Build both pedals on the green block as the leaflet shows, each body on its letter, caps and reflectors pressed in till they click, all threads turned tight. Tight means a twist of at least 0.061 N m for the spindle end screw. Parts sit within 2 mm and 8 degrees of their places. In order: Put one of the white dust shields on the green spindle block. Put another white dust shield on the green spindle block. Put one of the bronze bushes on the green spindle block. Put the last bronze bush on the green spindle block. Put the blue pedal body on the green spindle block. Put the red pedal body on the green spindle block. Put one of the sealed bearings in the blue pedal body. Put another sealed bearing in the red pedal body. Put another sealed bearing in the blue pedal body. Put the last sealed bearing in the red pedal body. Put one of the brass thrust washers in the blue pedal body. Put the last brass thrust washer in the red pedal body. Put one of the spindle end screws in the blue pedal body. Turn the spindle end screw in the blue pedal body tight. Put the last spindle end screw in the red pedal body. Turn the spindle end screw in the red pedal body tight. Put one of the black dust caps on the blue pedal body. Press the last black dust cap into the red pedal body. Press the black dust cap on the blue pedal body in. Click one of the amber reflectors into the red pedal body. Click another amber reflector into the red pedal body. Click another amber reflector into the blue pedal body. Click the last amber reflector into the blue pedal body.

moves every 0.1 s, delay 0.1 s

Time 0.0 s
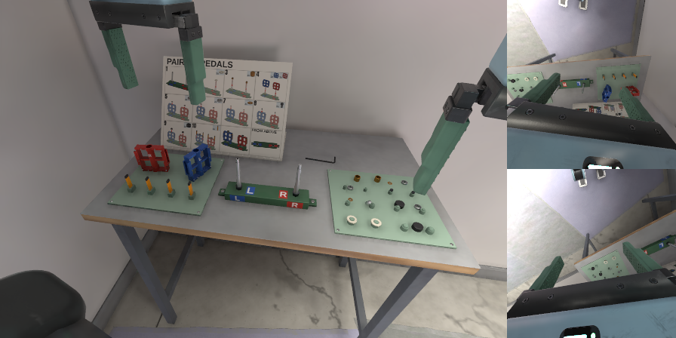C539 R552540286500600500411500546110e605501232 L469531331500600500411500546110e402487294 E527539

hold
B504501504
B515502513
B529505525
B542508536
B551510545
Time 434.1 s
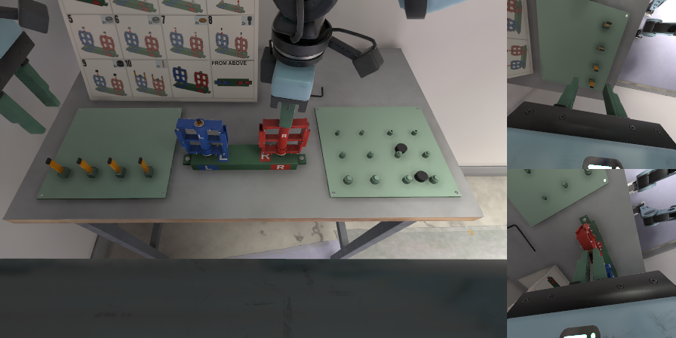C560 R514581321500600501476501403007e575492289 L419571315499600500500500400045e365530262 E500560

hold
hold
R500500500500500500500
hold
hold
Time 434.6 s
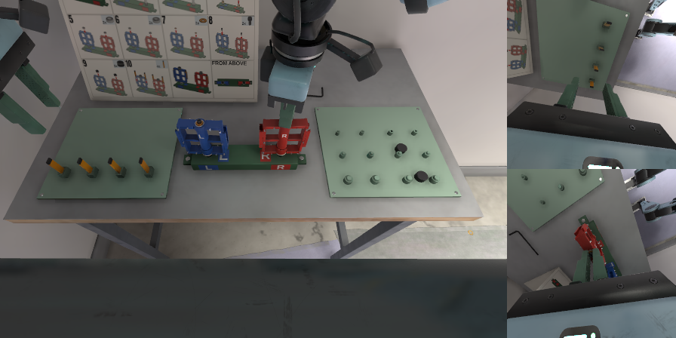C560 R514581321501600501472501404007e573490288 L419572315499600500500500400045e365530263 E500560

hold
R499500499500475500510e513516508
R498500499500450500507
R500500500499441500500
R500499500500441500500
R500500500500442500500
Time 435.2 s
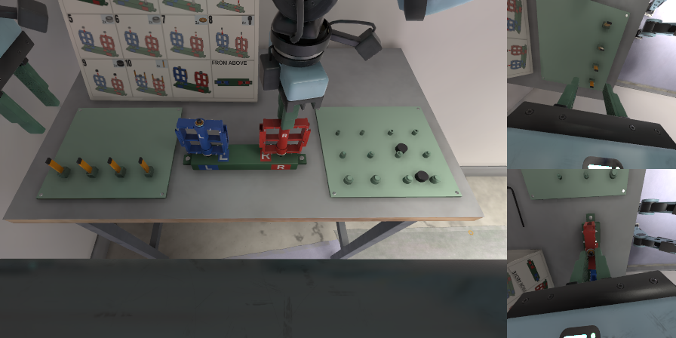C560 R513581321500600500530500404014e579497291 L419571315499600500500500400045e365530262 E500560

R500500500500441500500e508513505
R500500501500441500500
R500500500500441500500
R500501500500442500500
R500500500501442500500e504510503
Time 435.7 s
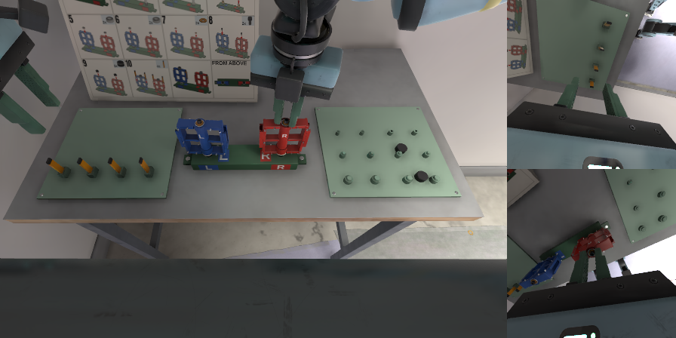C560 R513581321500600500599500483014e583505294 L419571315499600500500500400045e365530262 E500560

R500500500500441500500
R500500500500441500500
R500500500500441500500e503510503
R500500500500441500500
R500500500500442500500
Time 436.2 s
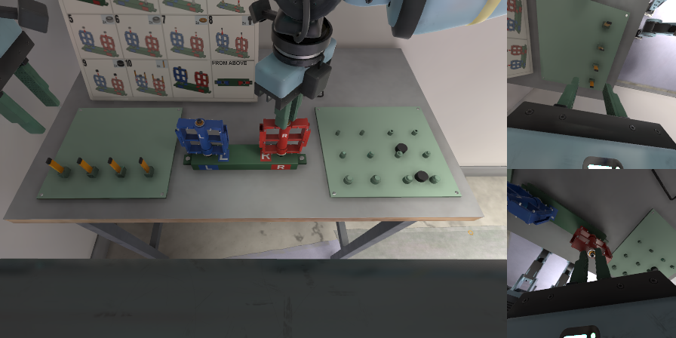C560 R513581321500600500560500580014e585511296 L419571315499600500500500400045e365530262 E500560

R501501500500442500500e503509502
R500500500500441500500
R500500500500441500500
R500500500500441500500e500507502
R500500500500441500500
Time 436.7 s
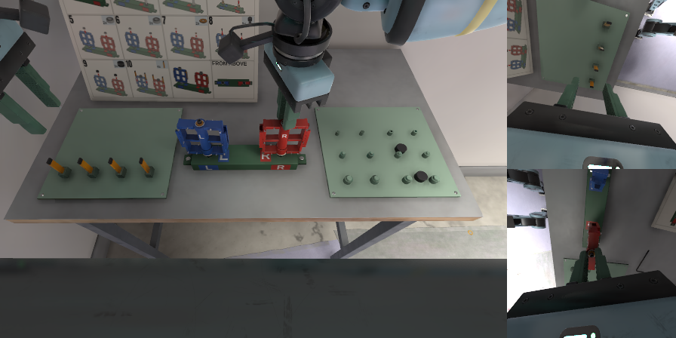C560 R513581321500600500456500590014e587517298 L419572315499600500500500400045e365530263 E500560

R500500500501441500500
R500501500500442500500
R500500500500441500500e500505501
R500500501500449500486
R500500500500490500500
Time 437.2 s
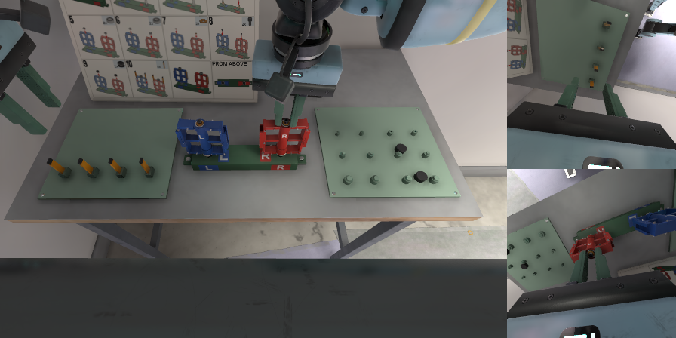C560 R513581321500600500400500501014e587521298 L419572315499600500500500400045e365530262 E500560

R500500500500535500500
R499500500500556500500e497492499
R499500500500559500500
R499500500500559500500
R499500500500559500500e498490498
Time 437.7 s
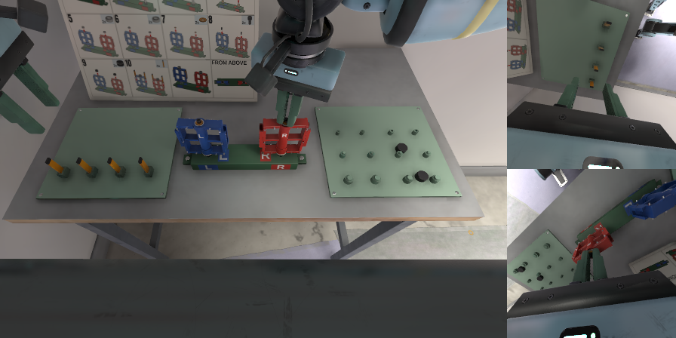C560 R513581321500600500412500548007e587519298 L419571315499600500500500400045e365530262 E500560

R499500500500559500500
R499500500500559501500
R499500500500559501500
R499500500500560500500e498488497
R499500499500559500500
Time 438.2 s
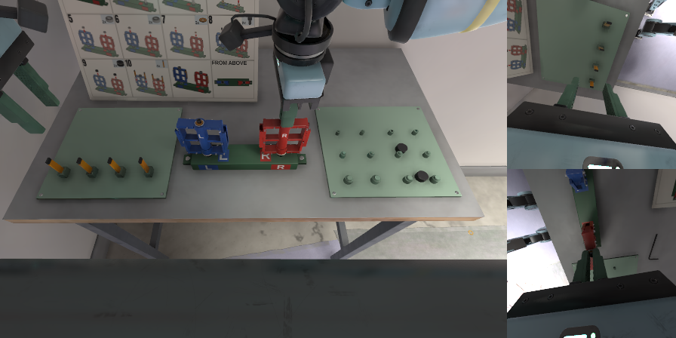C560 R513581321500600500504500600007e586515297 L419571315499600500500500400045e365530262 E500560

R499500499500559500500
R499500499500559500500
R499500499500559501500e497487496
R499500499500559501500
R499500499500559500500
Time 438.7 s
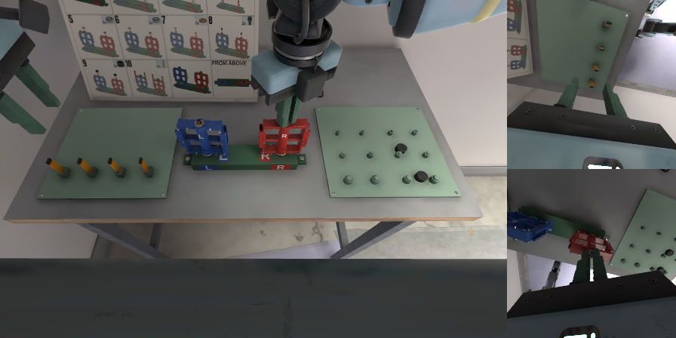C560 R514581321500600501591500541007e584509295 L419572315499600500500500400045e365530262 E500560

R499500499499559500500
R498500499499559501500e493485495
R498500499500559501500
R498500499500559500500
R498500499499559500500
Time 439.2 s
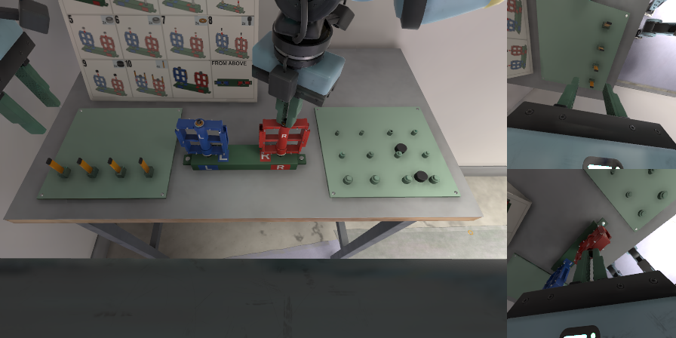C560 R514582321500600501577500437007e581502293 L419572315499600500500500400045e365530263 E500560

R498500499499557501500
R498500499500546501500
R498500499500535500500
R498500499500529500500e492489495
R497500498499527501500e481477488
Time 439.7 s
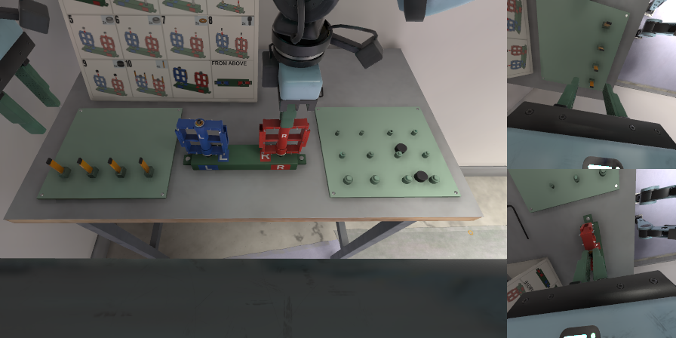C560 R514582321501600501496501400007e578496291 L419572315499600500500500400045e365530263 E500560

R497500499500518501500e479476487
R498500499500507500500
hold
hold
R500500500500500500500
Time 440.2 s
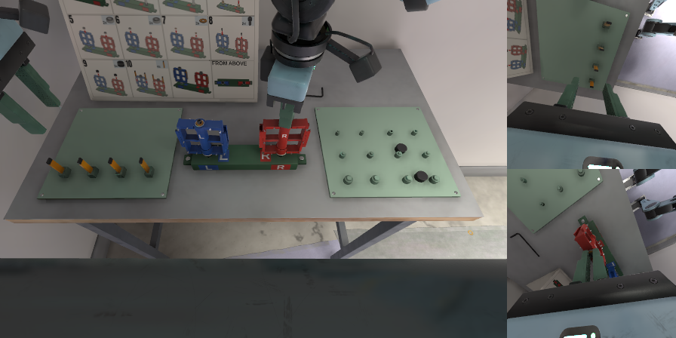C560 R514582321501600500469501405007e571488287 L419572315499600500500500400045e365530262 E500560

hold
hold
hold
R499500500500495500510
R499500499500475501507
R498500499500453501500e520522512
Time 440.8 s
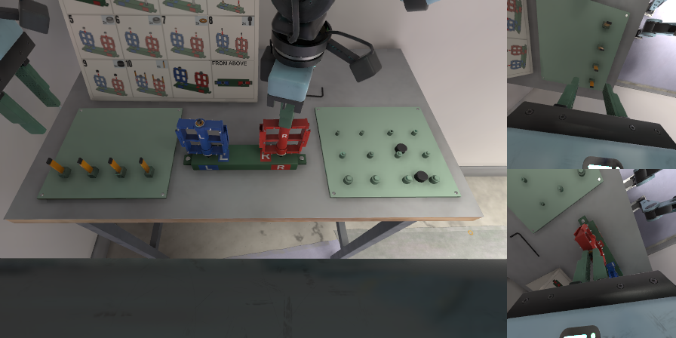C560 R514582321501600501471501404009e571488287 L419572315499600500500500400045e365530263 E500560

R499500500500443500500
R501500501500441500500
R500500500500441500500
R500500500500441500500
R500500500501441500500
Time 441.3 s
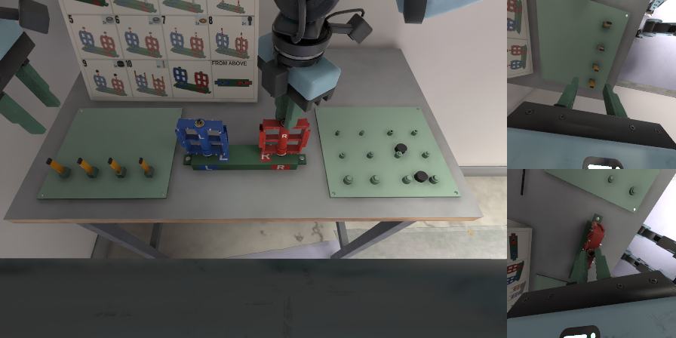C560 R513581321500600500565500424014e580499292 L419572315499600500500500400045e365530262 E500560

R500500500501443500500e506511504
R500500500500457500500
R500500500500472500500
R500500500500479500500
R500500500500481500500
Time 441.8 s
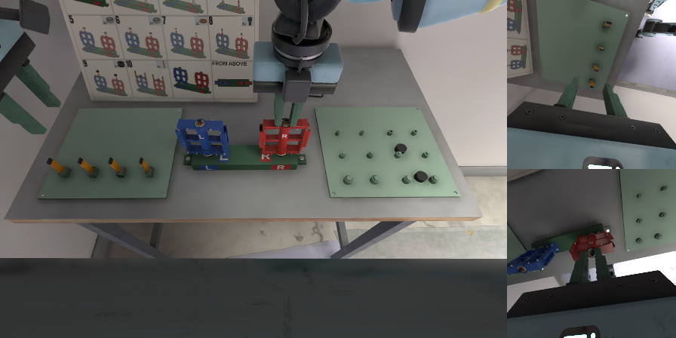C560 R513582321500600500600500501014e583505294 L419572315499600500500500400045e365530263 E500560

R500500500500481500500
R500500500500478500500
R500500500500464500500
R500500500501450500500e502507502
R500500500501443500500
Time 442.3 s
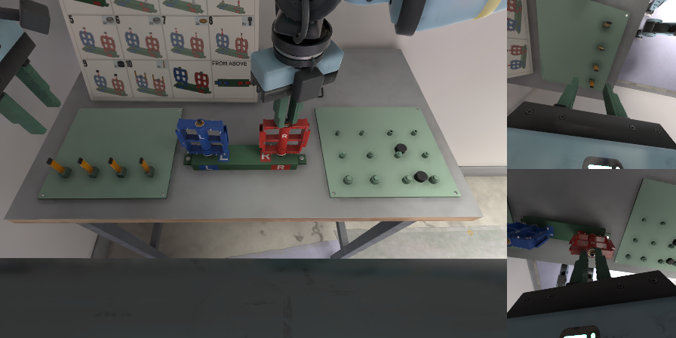C560 R513581321500600500588500547014e584509295 L419572315499600500500500400045e365530263 E500560

R500499500500441500500
R500500500500441499500
R501501501500441499500e503508502
R500501500500441500500
R500500500500441500500
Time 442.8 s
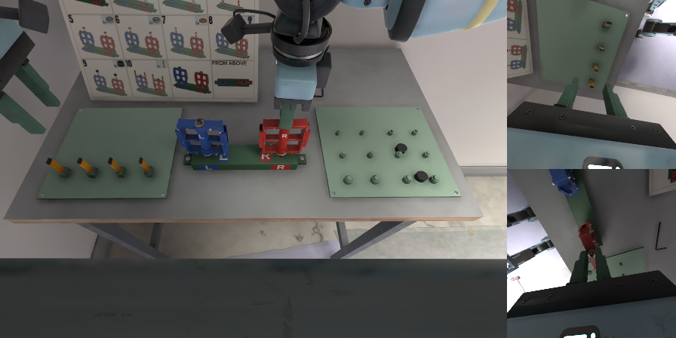C560 R513581321500600500499500600014e586514297 L419572315499600500500500400045e365530262 E500560

R500500500500440500500e501508502
R500500500500440500500
R500500500500441500500
R500500500500441500500e500508502
R500500500500441500500
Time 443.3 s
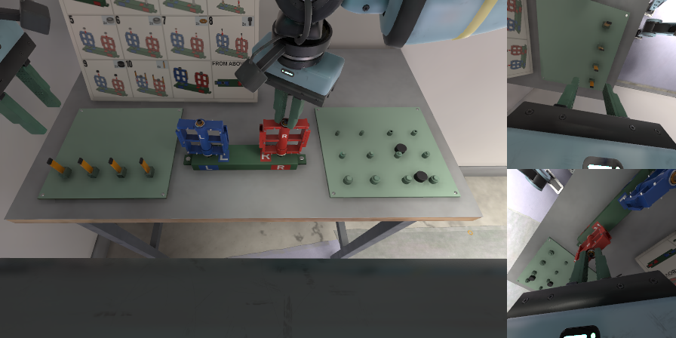C560 R513582321500600500410500544014e587519298 L419572315499600500500500400045e365530263 E500560

R500500500500449500486
R500500500500489500500
R500501500500533500500e498493499
R499500500500554500500
R499500500500558500500
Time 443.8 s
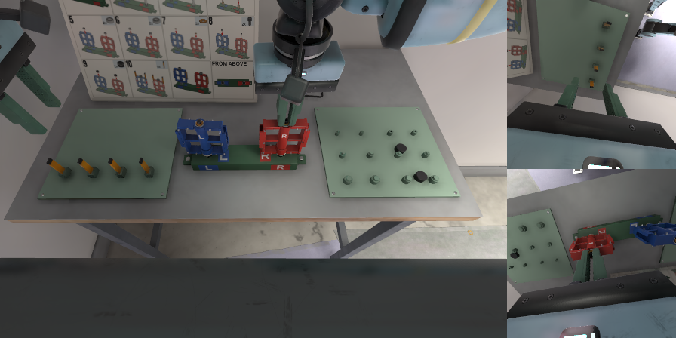C560 R513582321500600500400500505007e587520298 L419572315499600500500500400045e365530263 E500560

R499500500500558500500
R499500500500558500500e497490498
R499501500500558500500
R499501500500557500500
R499501500500557501500e498491498
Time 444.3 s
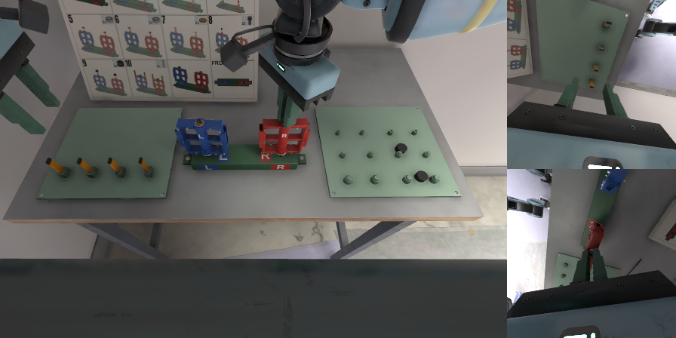C560 R514581321501600500458500591007e586515297 L419571315499600500500500400045e365530263 E500560

R499501500500555501500
R500500500500493500500
hold
hold
hold
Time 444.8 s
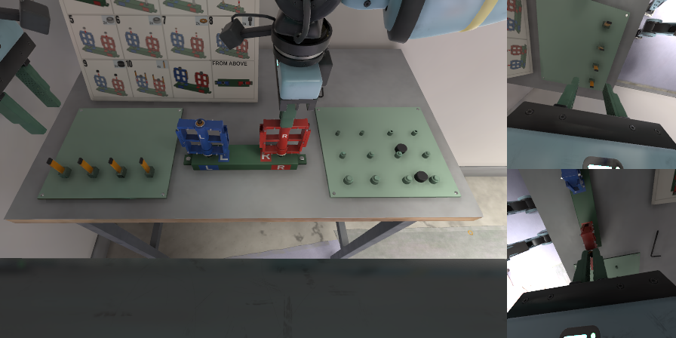C560 R513581321500600500494500600007e586515297 L419572315499600500500500400045e365530262 E500560

hold
R501500500500507500500
R501500500500515500500
R500500500500518499500
R500500500500519499500
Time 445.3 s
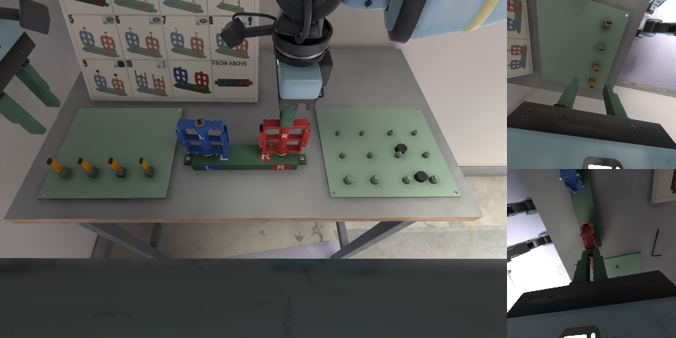C560 R514581321500600500503500600007e586514297 L419572315499600500500500400045e365530263 E500560

R500500500500519500500
R500500500500519500500e499494498
R500500500500518500500
R500500500500518500500
R500500500500518500500
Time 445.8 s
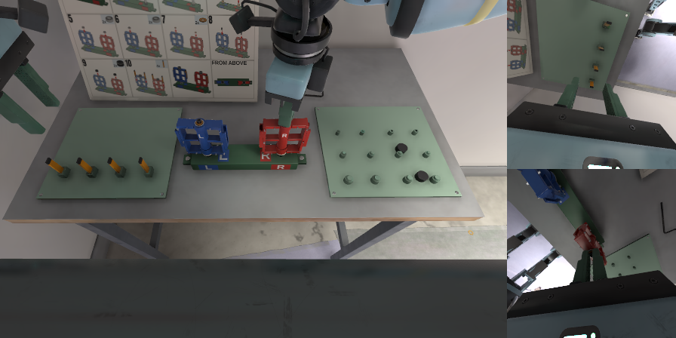C560 R513581321501600500537500593007e585512296 L419571315499600500500500400045e365530262 E500560

R500500500500518500500
R500500499500514500500 L500500500
R500500500500500500500
hold
hold
